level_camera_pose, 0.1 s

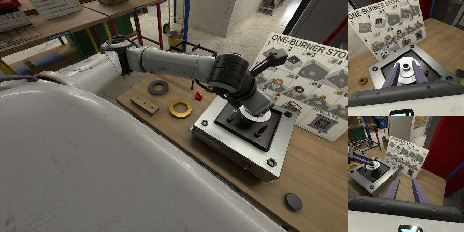R 503 188 17, 15 56 82, 98 1 -18, 42. L 283 333 290, 69 67 28, 38 -1 -93, 42. Base. Camera 1301, 0 81 59, 100 0 0
R626547254515556582598501482042 L571583323569567528538499407042 B500500500

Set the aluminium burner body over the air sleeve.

L571583323569567527538499407045
